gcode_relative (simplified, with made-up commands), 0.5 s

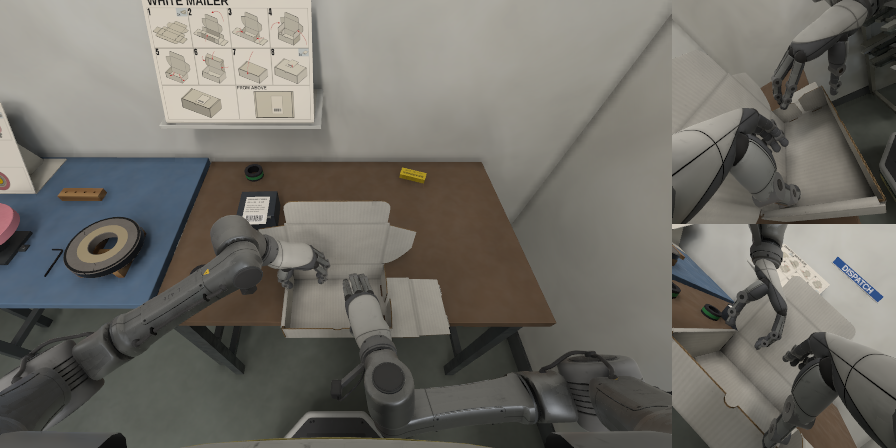R 401 -45 127, 50 0 -87, 85 22 49, 104, tips 9 -9 133, 25 110 136, 7 112 136, -11 113 132. L 469 77 124, 0 -4 -100, -29 96 -4, 60, tips 12 -13 134, 24 -89 135, 6 -89 135, -11 -89 131. Base. Head 0 52. Camera 131 0 780, 62 0 -78, 0 -100 0

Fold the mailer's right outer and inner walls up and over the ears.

T1 G91 G1 X28.6 Y-121.5 Z9.6 A6.2 B-4.2 C7.0 S103.2
T1 M100 (index) -0.1 0.1 -0.9
T2 G91 G1 X-7.6 Y-36.0 Z-84.6 A0.7 B0.1 C11.6 S60.1
